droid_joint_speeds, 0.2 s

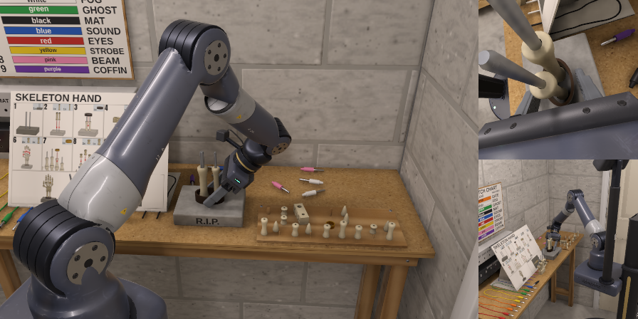R joints 22 57 75 33 78 -143, 504 -48 52, -17 65 -74, 97 26 0, 57. Torso joints 508. Base. Camera -329 -404 674, 82 28 -50, 31 -95 -1

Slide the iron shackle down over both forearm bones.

[0.08, -0.06, -0.10, -0.06, 0.15, 0.08, 0.48, 0.000, 0.000, 0.000, 0.00]
